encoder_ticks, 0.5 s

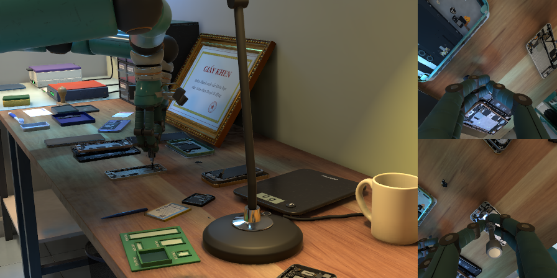R joints 117 51 -91 99 96 -75 -154, 506 -80 66, 1 0 -100, -69 -72 0, 4, tips 0 -10 145, 12 10 146, -12 12 145. L joints 103 39 -73 67 -78 90 -89, 549 66 34, -28 -12 -95, -70 -65 29, 0, tips 0 6 145, 12 -4 146, -12 -3 146. Torso joints 382. Base. Camera 71 -1256 391, 43 87 -25, 90 -45 -2
3384,2631,1008,3179,3138,1198,298,4,0,-10,145,12,10,146,-12,12,145,3223,2492,1212,2806,1157,3067,1037,0,0,6,145,12,-4,146,-12,-3,146,382,0,0,2048

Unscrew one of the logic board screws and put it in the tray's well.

3383,2631,1007,3179,3137,1199,298,0,0,9,135,12,-2,141,-12,-6,138,3223,2492,1212,2805,1157,3067,1036,0,0,4,144,12,-2,145,-12,-2,146,382,0,0,2048
